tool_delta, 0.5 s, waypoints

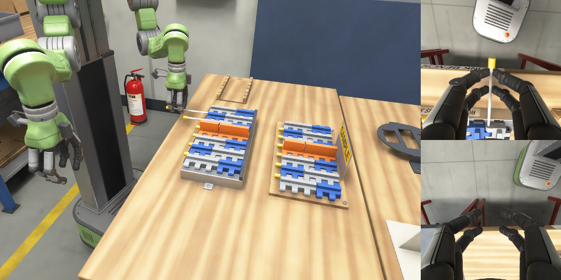R -329 463 517, 0 100 0, 24 0 97, 31, tips 19 -24 147, 18 24 147, -18 23 147, -18 -24 146. L -104 538 958, -1 100 0, 20 0 98, 1, tips 18 9 147, 18 -8 147, -18 -9 147, -18 8 146. Base. Camera 1434, 2 58 82, 100 -3 0

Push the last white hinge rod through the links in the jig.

R500500500500500500499i500499500m500500500r500501500 L473500500500500500499t500493497i500509496m500506498r500493497 B500500500
